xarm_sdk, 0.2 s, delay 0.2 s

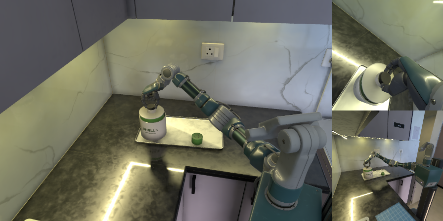R 699 -405 186, 0 -1 -100, 98 21 0, 34, tips 16 23 124, 23 71 125, 7 71 125, -10 42 56, -22 42 51. Base. Camera 111 495 884, 40 -72 -56, -88 -47 -3
arm.set_servo_cartesian([698.6, -405.4, 185.7, 179.9, 0.4, 102.3])
arm.set_gripper_position(298)
arm.move_thumb(15.5, 22.5, 124.1)
arm.move_index(23.4, 71.2, 125.1)
arm.move_middle(6.5, 71.1, 125.0)
arm.move_ring(-10.1, 42.0, 56.1)
arm.move_little(-22.0, 41.9, 50.8)
base.move(0.0, 0.0, 0.0)

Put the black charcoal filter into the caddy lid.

arm.set_servo_cartesian([699.2, -405.6, 186.2, 180.0, 0.4, 102.3])
arm.set_gripper_position(295)
arm.move_thumb(15.6, 21.3, 124.2)
arm.move_middle(6.5, 71.1, 125.1)
arm.move_ring(-10.6, 41.5, 56.8)
arm.move_little(-21.7, 41.9, 50.7)
base.move(0.2, -0.1, 0.0)
